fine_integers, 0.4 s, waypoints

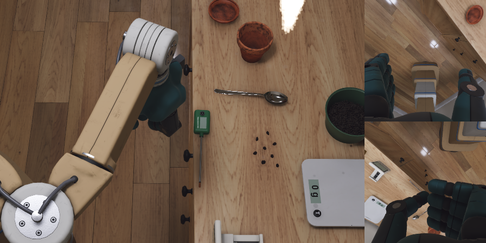R 389 -491 268, 2 2 -100, 0 100 2, 0, tips 0 -2 177, 43 15 149, 14 15 149, -14 15 149, -43 15 149. L 683 -10 303, 0 0 -100, 0 -100 0, 156, tips 0 97 180, 43 -93 183, 14 -93 183, -14 -93 183, -43 -93 183. Camera -7 -938 1335, 36 33 -87, 71 -71 2
38858,-49147,26804,-15,31212,355,0,0,-225,17683,4273,1528,14896,1424,1531,14897,-1425,1531,14897,-4273,1526,14895,68277,-980,30330,-31376,-40,30,15640,0,9662,18022,4273,-9338,18343,1424,-9338,18343,-1424,-9338,18343,-4273,-9338,18343

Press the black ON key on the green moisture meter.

46446,-47337,22217,-32,31181,218,0,0,-2,17773,4273,916,14482,1424,1088,14498,-1424,1088,14498,-4273,913,14480,68386,-820,30288,-31381,-44,66,15640,0,9662,18022,4273,-9339,18343,1425,-9339,18343,-1424,-9339,18343,-4273,-9339,18343
